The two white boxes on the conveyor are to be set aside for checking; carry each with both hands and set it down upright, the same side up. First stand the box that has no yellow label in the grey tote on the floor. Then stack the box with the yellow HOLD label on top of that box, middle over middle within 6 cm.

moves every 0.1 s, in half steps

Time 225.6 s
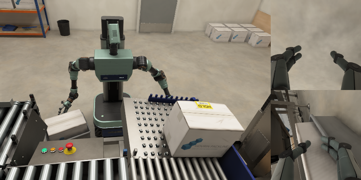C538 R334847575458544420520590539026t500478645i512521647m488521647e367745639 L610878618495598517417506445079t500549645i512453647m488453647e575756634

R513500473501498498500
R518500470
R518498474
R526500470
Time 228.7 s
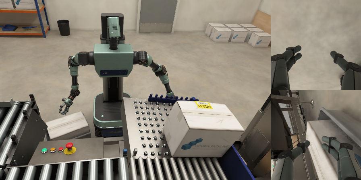C538 R342830567459544420521590539032t500475646i512524647m488524647e367731640 L610863618495598517416506445079t500549645i512453647m488453647e576742635

R501456498e500458500 L498456499e502456501
R501460498e503462499 L498460499e498460499
R500460500e502460501 L500458500e500460500
R500458500e500458500 L500456500e500458500
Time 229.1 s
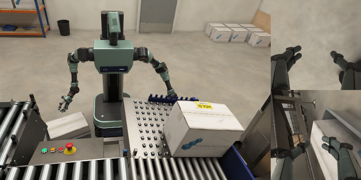C538 R342821567459544420521590539032t500475646i512524647m488524647e367722641 L610854618495598517417506445079t500549645i512453647m488453647e576733635

R500454500e500456500 L500454500e502454501
R498458499e500458500 L500458500e500458500
R498460499e502462501 L500460500e498462499
R501458498e502460501 L500456500e500458500
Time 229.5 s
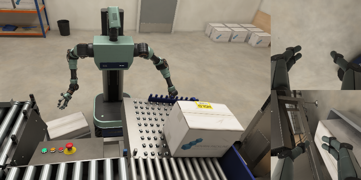C538 R342812567459544420521590539032t500475646i512524647m488524647e367713640 L610845618495598517417506445079t500549645i512453647m488453647e576724635

R501458498e502460501 L500456500e500458500
R500458500e500458500 L500456500e500458500
R500458500e502460501 L498458499e498460499
R500458500e502458501 L500458500e500458500
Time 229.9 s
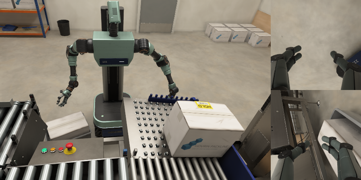C538 R342803567459544420521590539032t500475646i512524647m488524647e367704641 L610836618495598517417506445079t500549645i512453647m488453647e576715635

R500460500e502462501 L500460500e499460497
R498460499e502460501 L501458498e501460498
R499458497e500460500 L499456497e500458500
R501456498e500458500 L500454500e501456503
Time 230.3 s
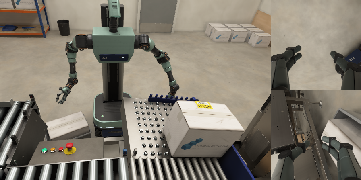C538 R342794566459544420521590539032t500475646i512524647m488524647e367695640 L610827618495598517417506445079t500549645i512453647m488453647e576706635

R500456500e502458501 L500456500e500458500
R500458500e502460501 L500458500e499460497
R500458500e502460501 L498458499e498460499
R500456500e500458500 L500456500e500456500
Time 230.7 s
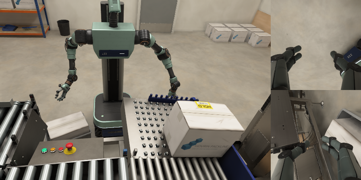C538 R342785567459544420521590539032t500475646i512524647m488524647e367686640 L610818618495598517417506445079t500549645i512453647m488453647e576697635

R498458499e500458500 L500456500e500458500
R499462497e503464499 L500460500e499462497
R501468498e508468496 L499466497e494468492
R500478500e507478498 L499478497e494478492
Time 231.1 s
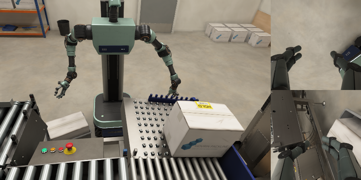C538 R342777567459544420521590539032t500475646i512524647m488524647e368678640 L610810618495598517417505445079t500549645i512453647m488453647e575688634

R500488500e503488499 L501486498e497488497
hold
hold
R498498499 L500498500
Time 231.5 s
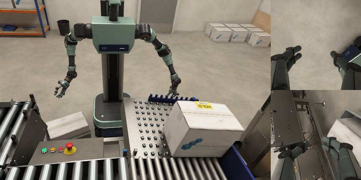C538 R343777567459544420521590539032t500475646i512524647m488524647e368676640 L610809618495598517417506445079t500549645i512453647m488453647e575687634

hold
hold
R503498497497506497500t500494500i500506500m500507500 L503494497
R507496492493512489500t500485500i500515500m500515500 L507488492501498503500
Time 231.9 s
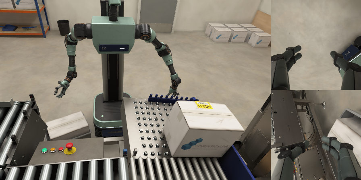C538 R343776566458544421524590537037t500472646i512526647m488526647e369676640 L611809617495598517417506445079t500549645i512453647m488453647e575687634

R511494485488518484500t500478500i500522500m500522500 L511482485503496505500
R512492481486522479500t500482500i500519500m500519500 L514480481505496506500
R515492479482524476500 L515478479505496506500
R515492479482524476500 L516476482505496506500
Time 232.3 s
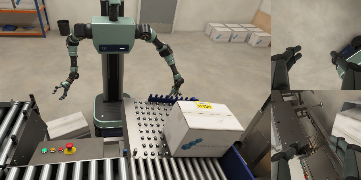C538 R345775562452542423542588521077t500453646i512547647m488547647e371678641 L613805614491598520418504443079t500549645i512453647m488453647e578686631

R514494481482524478500 L514476481505496506500
R514494481482524476500 L515474479503496505500
R515492479482522476500 L514476481503496505500
R515492479482522476500 L514476481503498505500
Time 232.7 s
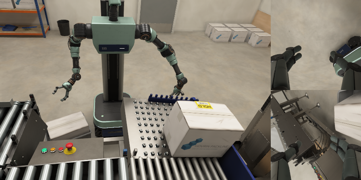C538 R349773558446541426560580501078t500452646i512548647m488548647e375681641 L616800610486597522420502440079t500549645i512453647m488453647e581684628

R514494481482524476500 L514474481503498505500
R514494481482524476500 L514472481503496505500
R516492482482522476500 L514474481503496505500
R515492479482522476500 L515474479503496505500
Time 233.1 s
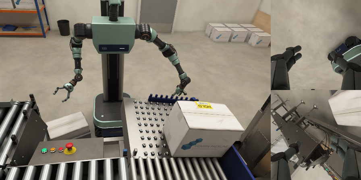C538 R352772555441542431571567480078t500452646i512548647m488548647e379683641 L620794606482596523421500439079t500549645i512453647m488453647e584682625

R515492479482522476500 L513472479503496505500
R514492481482522476500 L514472481503496505500
R514492481482522476500 L514472481503498505500
R517492480481522475500 L512472481503498505500
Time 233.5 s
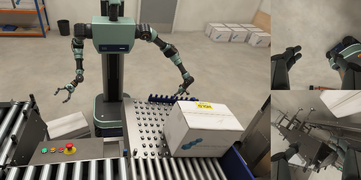C538 R355770551438544435577550460078t500452646i512548647m488548647e382685640 L622789602478594524422498437079t500549645i512453647m488453647e587681622

R517494480482522476500 L512470481501496504500
R515492479483522474500 L515468479501496504500
R514492481483522474500 L512470481501496504500
R517492480481522473500 L513470479501498504500
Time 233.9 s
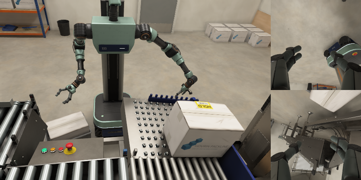C538 R359769547436547440576528441078t500452646i512548647m488548647e385687640 L625783597474594524424496435079t500549645i512453647m488453647e589679619

R517492480481520475500 L512470481501498504500
R517492480482520476500 L510468480501496504500
R517492480483522474500 L510468480499496504500
R517492478483522474500 L513468479499498504500
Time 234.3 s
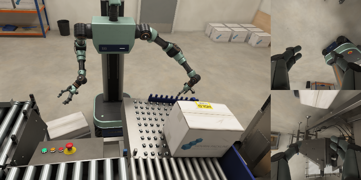C538 R363767542436552443569505427078t500452646i512548647m488548647e388690638 L628776593471593523426494433079t500549645i512453647m488453647e591676616

R517490478481522473500 L513466479498498506500
R517490480483520474500 L511466478
R519490481483520474500 L511466478499498504500
R519490479483520474500 L512466476499498504500
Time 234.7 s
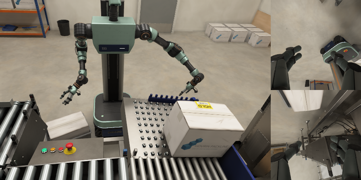C538 R367765538438557446555483418078t500452646i512548647m488548647e390692637 L631770588467592522427490432079t500549645i512453647m488453647e593674614

R519492479483520474500 L512464476499498504500
R519490479484522472500 L512464476499498504500
R521490479484522472500 L510464476499500504500
R521488479484520472500 L510462476497500503500
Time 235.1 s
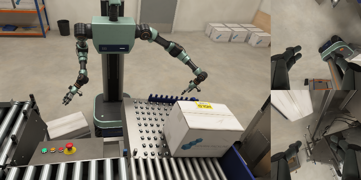C538 R371763533441562448536463415078t500452646i512548647m488548647e393694635 L633762583465591521428488432079t500549645i512453647m488453647e595672610

R521490479484520472500 L510462474497500503500
R522490477486520472500 L510462474497500503500
R524488478486520472500 L508462473494502505500
R524486478486520472500 L510460474494504505500
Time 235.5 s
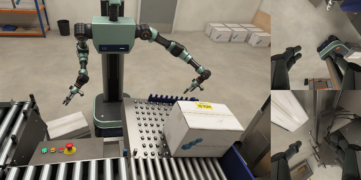C538 R377761529447568449514448416078t500452646i512548647m488548647e394696633 L636754577462591518428483433079t500549645i512453647m488453647e597669607

R524488478486520471500 L509458471495504503500
R526488477486520471500 L508458467493504502500
R528486477487518469500 L506458466493506502500
R528484477487518469500 L507458464493508502500
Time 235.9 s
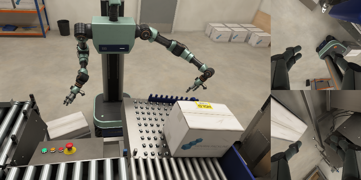C538 R383758524455574449490439421078t500452646i512548647m488548647e395698630 L638746570461591516426479437079t500549645i512453647m488453647e598667604

R528486477489518469500 L507456464491508501500
R531486476489520469500 L507454463489508501500
R531484476489520469500 L506454462489508501500
R531482476491518468500 L506456460489508501500
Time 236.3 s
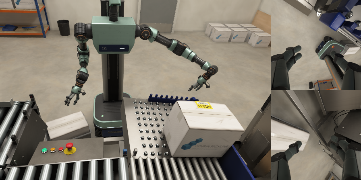C538 R390755519465578449465438430079t500452646i512548647m488548647e397701627 L639737562461592511422474443079t500549645i512453647m488453647e599664601

R532482477491516468500 L504454459490510499500
R532482478492516470500 L504456461490510499500
R519490487495510482500 L501472475492506500500
R506496495 L500490492
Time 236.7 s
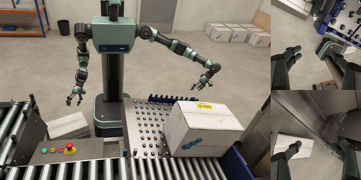C538 R396753515474581448448443436079t500452646i512548647m488548647e397703624 L640730555462592507419471449079t500549645i512453647m488453647e600662598

hold
hold
R497498501501500498500
hold
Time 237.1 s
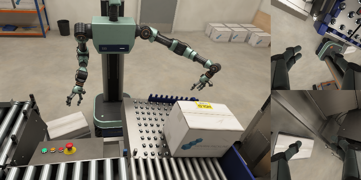C538 R396753515475582448448443436079t500452646i512548647m488548647e396703624 L641730555462592507419471449079t500549645i512453647m488453647e600662598

L496496501
L495496503
hold
hold
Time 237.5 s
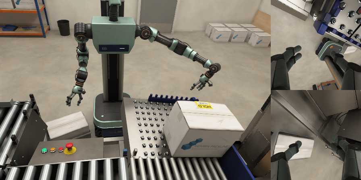C538 R395752515475582448448443436079t500452646i512548647m488548647e396703623 L640730555462592507419471449079t500549645i512453647m488453647e600662599

hold
R516492490496506486500 L502478480494504498500
R532484478494514473500 L504460459489508496500
R539478475496516467500 L503450449484510497500
